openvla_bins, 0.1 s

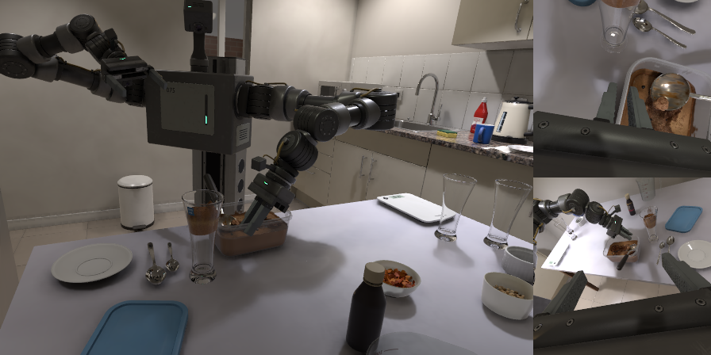R -332 -243 864, 69 64 -34, -65 35 -67, 110. L -43 114 727, -55 84 -4, -49 -29 82, 17. Camera 404, 6 -95 -29

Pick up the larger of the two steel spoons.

128 128 128 128 128 128 255 133 129 126 129 119 125 39
